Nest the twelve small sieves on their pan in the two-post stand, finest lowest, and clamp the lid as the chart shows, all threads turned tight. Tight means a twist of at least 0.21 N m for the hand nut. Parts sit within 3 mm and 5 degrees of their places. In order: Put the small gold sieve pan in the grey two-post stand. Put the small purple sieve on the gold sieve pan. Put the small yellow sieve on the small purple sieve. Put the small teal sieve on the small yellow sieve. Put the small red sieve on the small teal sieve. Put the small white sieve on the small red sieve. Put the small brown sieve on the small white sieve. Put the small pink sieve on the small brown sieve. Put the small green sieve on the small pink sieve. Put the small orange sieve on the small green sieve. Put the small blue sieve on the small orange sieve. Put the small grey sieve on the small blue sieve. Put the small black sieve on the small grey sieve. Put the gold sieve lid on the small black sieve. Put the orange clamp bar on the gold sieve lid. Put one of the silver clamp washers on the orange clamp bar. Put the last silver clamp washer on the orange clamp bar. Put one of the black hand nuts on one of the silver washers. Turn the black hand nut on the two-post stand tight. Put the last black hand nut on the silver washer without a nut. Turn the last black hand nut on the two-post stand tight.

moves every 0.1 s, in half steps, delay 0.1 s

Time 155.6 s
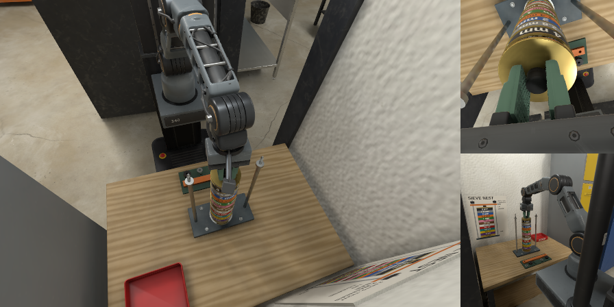C555 R504623318502600492402500481021e473563400

R500508500
hold
hold
R500502500500500500527
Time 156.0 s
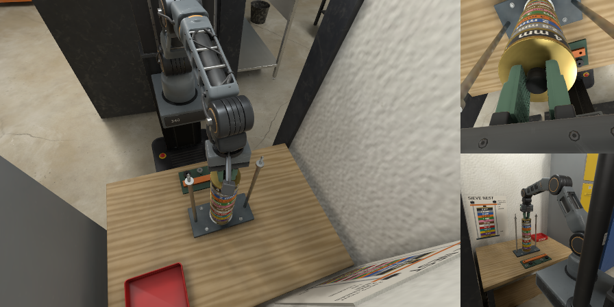C555 R504624318502600492402500481021e473563400

hold
hold
hold
hold
hold
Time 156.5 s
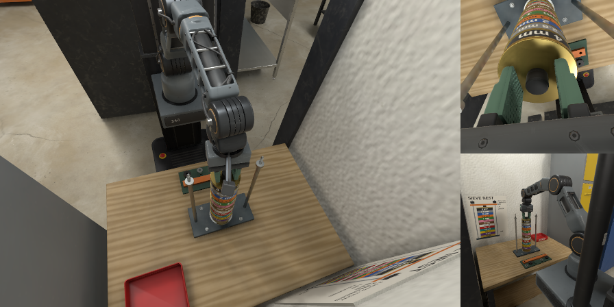C555 R504625318502600492402500481041e473563400

hold
hold
R500496500
R500476500
R501456502
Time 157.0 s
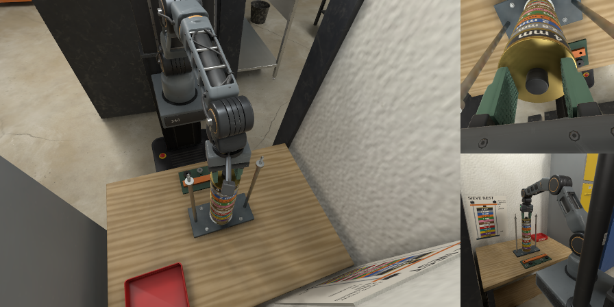C555 R504624318502600492402500481048e473563400

R501456508500502500500
R501470519502508499490
R503492537502516499500
R504512556503524501500
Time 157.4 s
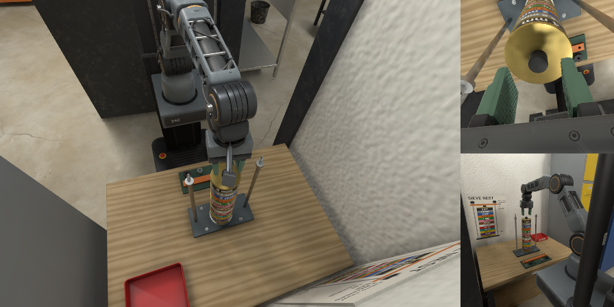C555 R504617320502600492401501484048e472562402

R504528567503532501500
R502540568503536501500
R499548560504538499500
R495554551504538499500
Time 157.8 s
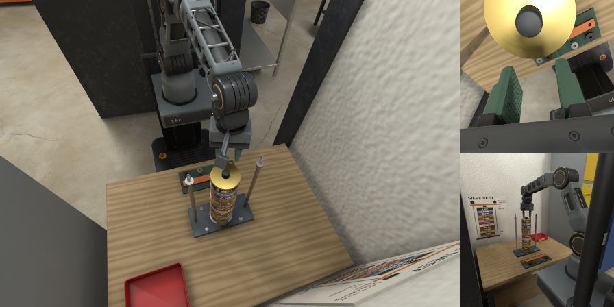C555 R505622333500600493400500505038e470556411

R492562541504538500500
R489568534503538501500
R486572526502538499500
R485572523502536499500
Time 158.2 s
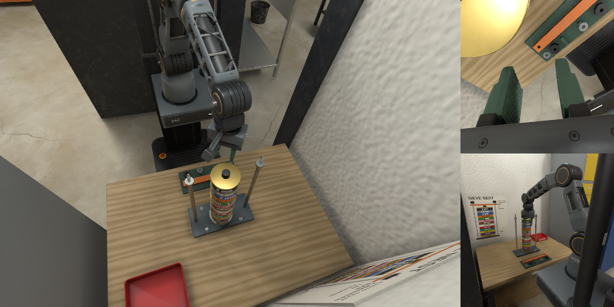C555 R504635342499600496405500533038e470554415

R484574521502538499500
R485576518502538499500
R484578519501538497500
R483580517501536497500
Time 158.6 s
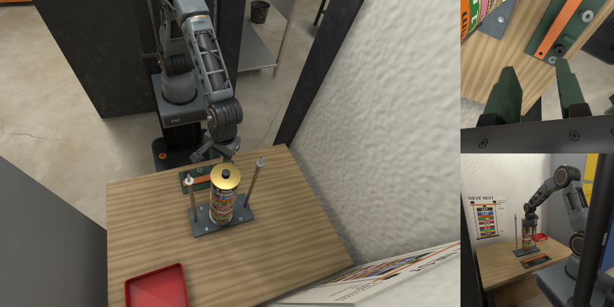C555 R501650346498600497418500557038e471556412

R483580517502538499500
R483580517502538499500
R483582517502538499500
R483582517500536500500
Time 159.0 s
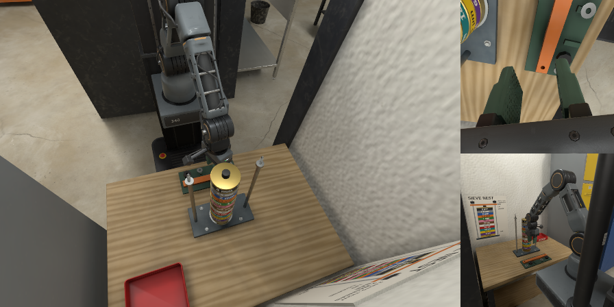C555 R497667350499600499437500577038e473559406

R483580517499536498500
R483576517499536498500
R486564514500530500500
R490548508500522500500
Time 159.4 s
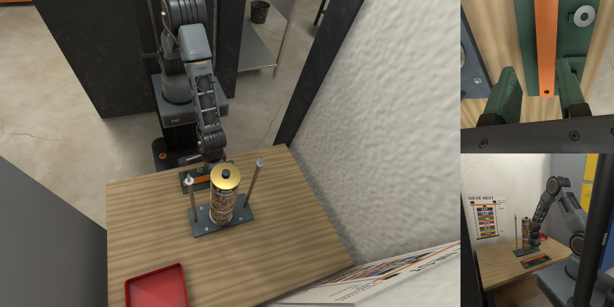C555 R494684354500600500460500592038e475565398

R495526504500512500500
hold
hold
hold
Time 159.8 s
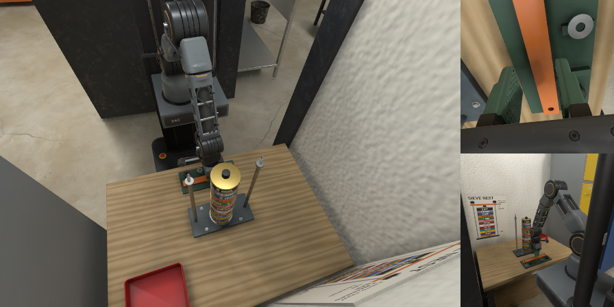C555 R492691355500600500470500595038e476569395

R500516504
R501534508499498498500
R501542508
R500536504
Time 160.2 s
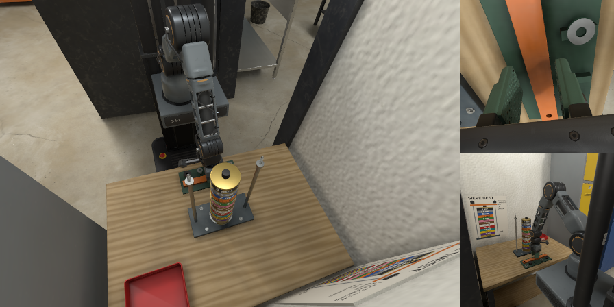C555 R493696356500600500469500595038e477571393

R500522500
hold
hold
R500500500500500500462
R500500500
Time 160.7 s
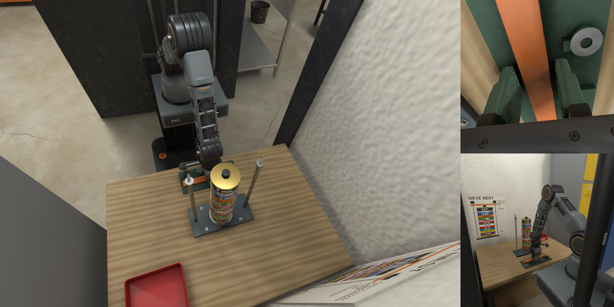C555 R493699356500600499469501595038e478574391

hold
hold
hold
hold
R500498500
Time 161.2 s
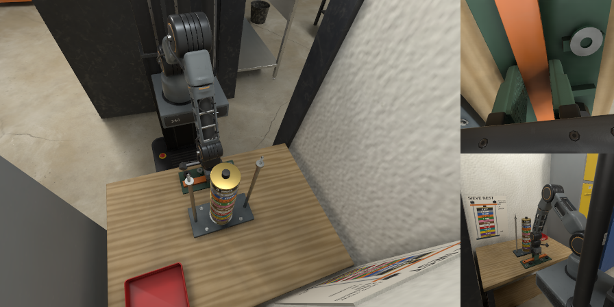C555 R493699356500600499469501595026e478574391

R500488500
R500474500
R500452500
R500436500
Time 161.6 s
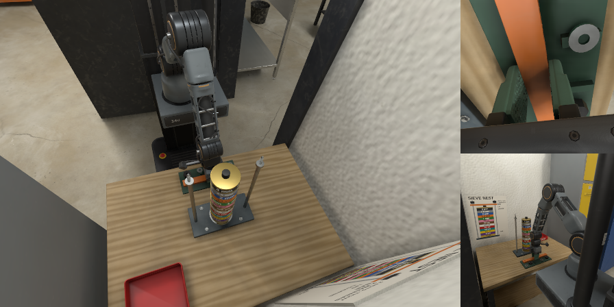C555 R493697356500600499469501595026e478572392

R500428500
R500432500
R499456498
hold
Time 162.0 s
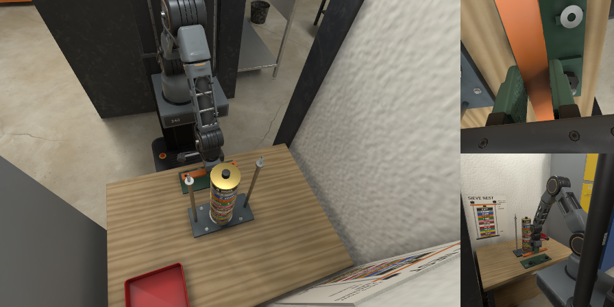C555 R493683356500600499469501595025e474564400

hold
R500500500
R500494500
R502472495
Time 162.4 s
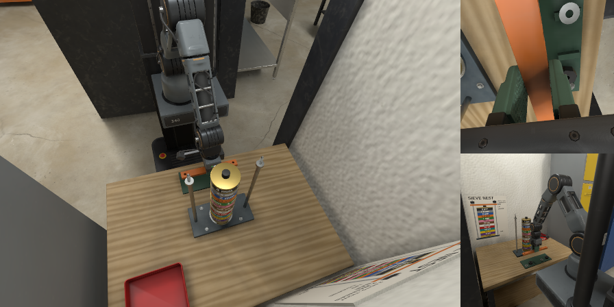C555 R492681356500600500469501595025e473563401

R503444490
R503418486
R506402481
R506394476
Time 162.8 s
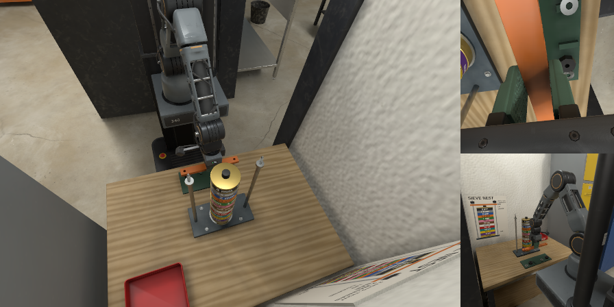C555 R493671354500600499469501595025e471559407

R508392476
R509394473
R510396471
R510398464
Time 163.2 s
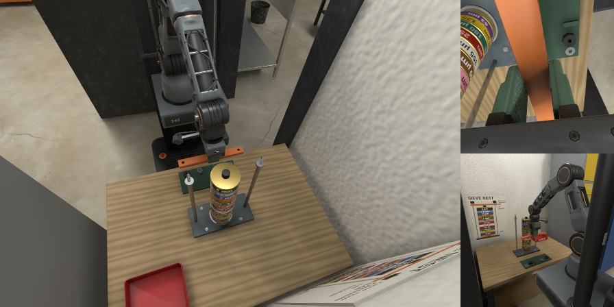C555 R494649349500600499469501595025e467554415

R513400459501502502500
R517406449
R521414441
R522420432
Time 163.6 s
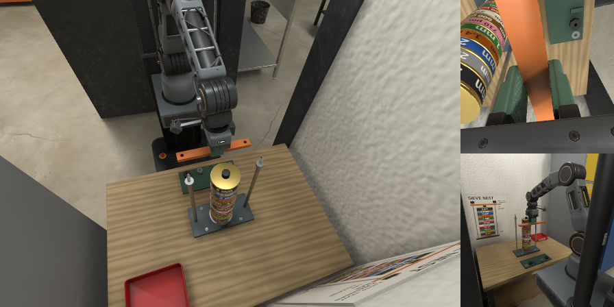C555 R497628341500600500470500595025e467554416

R524424427
R523438430
R521450435
R514476452
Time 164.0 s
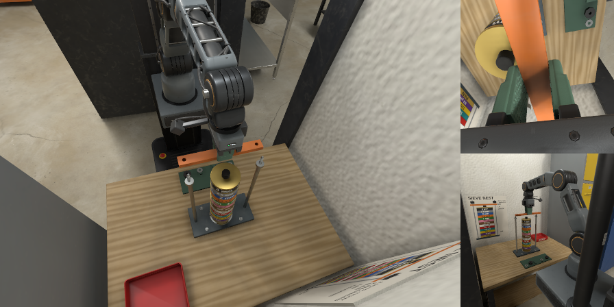C555 R502612326499600500470500595025e471560405

R510498469
R505506485
hold
hold
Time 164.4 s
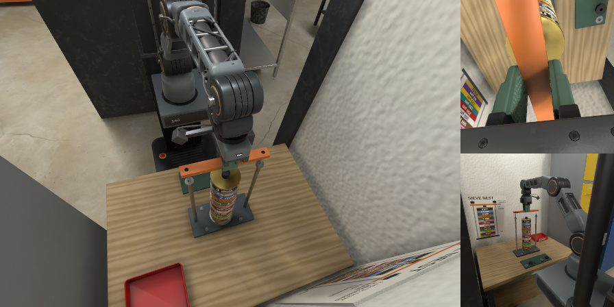C555 R504610319499600500470500595025e474566397

hold
R502506499
R501512497
R501516497
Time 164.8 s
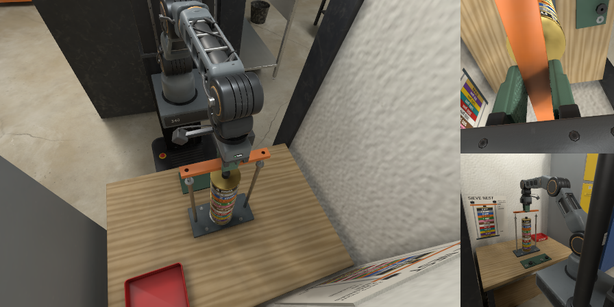C555 R504610319500600500470500595025e474566398

R499514498
R497512499504500499500
R497510497509500497500
R496510495509500497500
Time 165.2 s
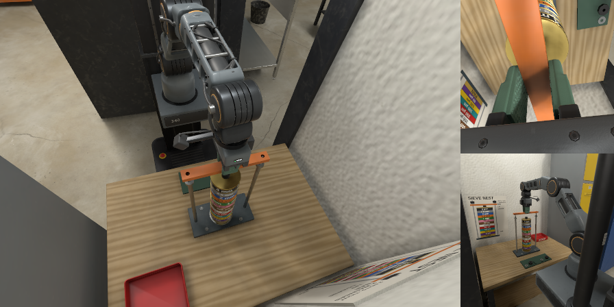C555 R504613318500600501470499595025e474566397

R496512495506500498500
R495512493502500499500
R496514495
R496514495
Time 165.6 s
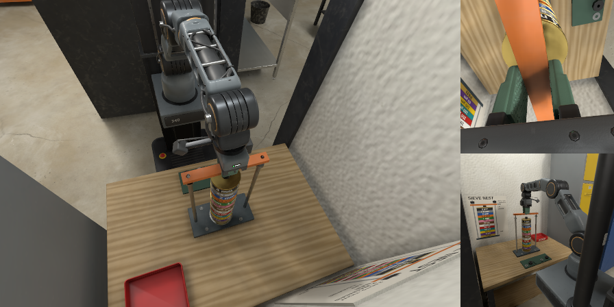C555 R504615318502600506469495595026e474568394

R496514495
R497510497495500504500
R497508499491500503500
R498510501489500504500
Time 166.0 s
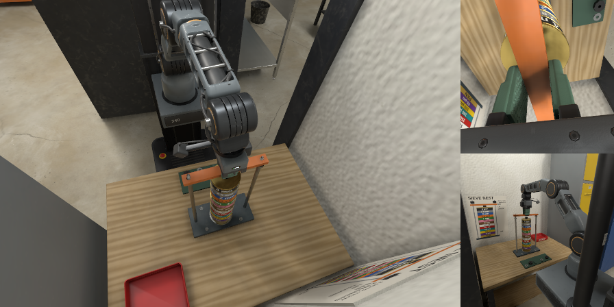C555 R504617318502600505469496595026e474568395

R498508501493500503500
hold
R497500499498500501500
hold
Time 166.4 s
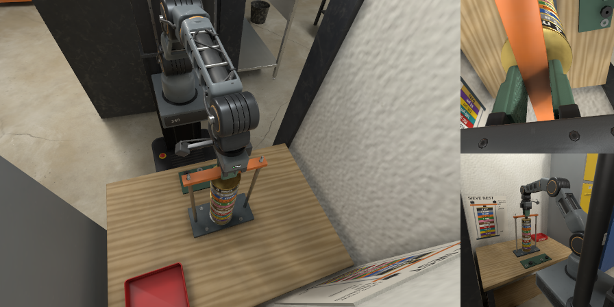C555 R504619319500600500470500595026e474566397

hold
R498500501500500500515
R498500501500500500512
hold
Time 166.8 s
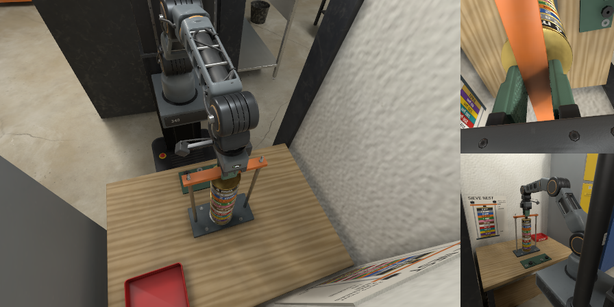C555 R504619319500600499469501595026e474566397

hold
R502496499
R500476500
R501456502
